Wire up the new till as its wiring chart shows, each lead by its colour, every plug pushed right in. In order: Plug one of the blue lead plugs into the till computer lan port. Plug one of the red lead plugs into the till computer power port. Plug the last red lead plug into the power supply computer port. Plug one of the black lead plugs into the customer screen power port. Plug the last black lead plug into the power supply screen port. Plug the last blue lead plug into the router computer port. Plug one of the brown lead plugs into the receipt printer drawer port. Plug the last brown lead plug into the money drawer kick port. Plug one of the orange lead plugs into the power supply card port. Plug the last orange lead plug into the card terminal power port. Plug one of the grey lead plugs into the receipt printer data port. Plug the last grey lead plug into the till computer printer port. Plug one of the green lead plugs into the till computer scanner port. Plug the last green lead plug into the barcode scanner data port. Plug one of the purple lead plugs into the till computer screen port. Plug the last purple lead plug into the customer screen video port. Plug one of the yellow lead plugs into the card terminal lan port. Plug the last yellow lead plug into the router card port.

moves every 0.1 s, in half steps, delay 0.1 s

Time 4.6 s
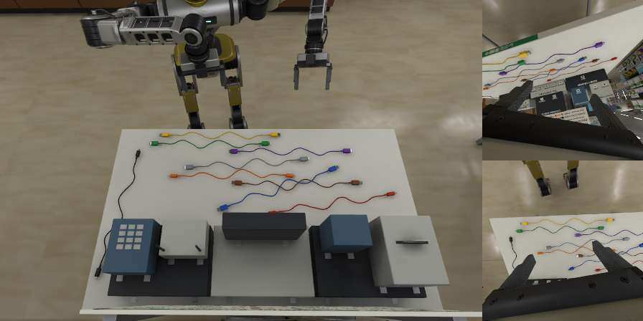C563 R468681411500600500598500519110e398638424 L564717437497564423590468470110e574669550

L472540528522486532500e501516498
L477528522517490523500e502510501
L485518515512494516500e501508498
L492510507
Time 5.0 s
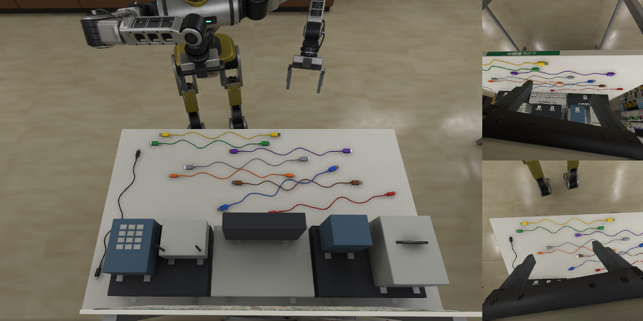C563 R468681411500600500598500519110e398638424 L559725442490573433597492476110e574672550

hold
L500500500500500500500
hold
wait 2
R499502502504502497500
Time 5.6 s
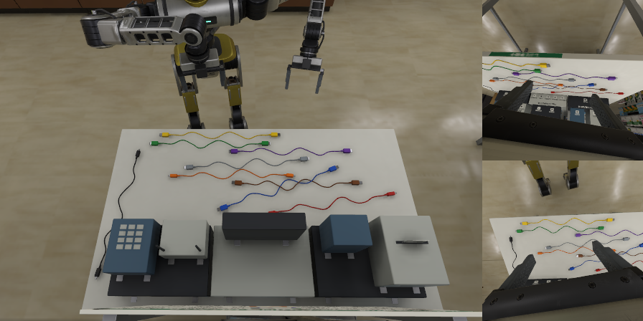C563 R468681411500600500598500519110e398638424 L558726443489574434597494477110e574673550

R500506504508508493500
R501512507513516489500
R502514513518522483500e470510497
R502516517526530477500e457512500
